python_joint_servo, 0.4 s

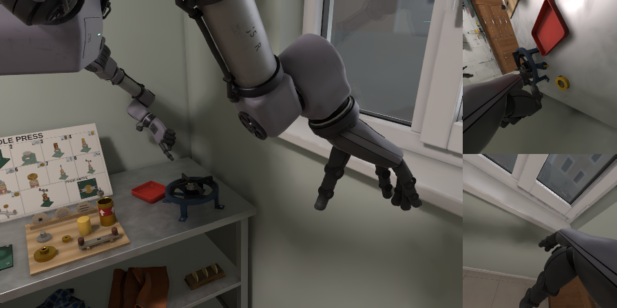R joints -46 118 119 14 -26 106, 486 -386 411, 0 0 -100, 100 0 0, 96, tips 15 -12 123, 26 105 124, 5 106 125, -16 106 122, -40 102 103. L joints -25 58 51 147 -58 154, 257 628 159, 86 16 -49, 3 94 35, 0, tips 32 -83 88, 30 -143 97, 5 -40 64, -11 -37 58, -27 -36 55. Torso joints 722. Base. Camera 209 -807 674, 18 91 -37, 98 -20 -1
right.servo_j([-0.805, 2.066, 2.074, 0.244, -0.457, 1.849])
right.gripper.move(0.096)
right.move_thumb(0.015, -0.012, 0.123)
right.move_index(0.026, 0.105, 0.124)
right.move_middle(0.005, 0.106, 0.125)
right.move_ring(-0.016, 0.106, 0.122)
right.move_little(-0.040, 0.102, 0.103)
left.servo_j([-0.429, 1.006, 0.893, 2.574, -1.019, 2.682])
left.gripper.move(0.000)
left.move_thumb(0.032, -0.083, 0.088)
left.move_index(0.030, -0.143, 0.097)
left.move_middle(0.005, -0.040, 0.064)
left.move_ring(-0.011, -0.037, 0.058)
left.move_little(-0.027, -0.036, 0.055)
torso.move(0.722)
base.move(0.000, 0.000, 0.000)

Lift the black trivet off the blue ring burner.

right.servo_j([-0.807, 2.073, 2.070, 0.234, -0.453, 1.865])
left.servo_j([-0.423, 1.008, 0.890, 2.573, -1.020, 2.682])
left.move_index(0.031, -0.143, 0.097)
left.move_middle(0.005, -0.040, 0.063)
base.move(-0.051, -0.017, 0.008)
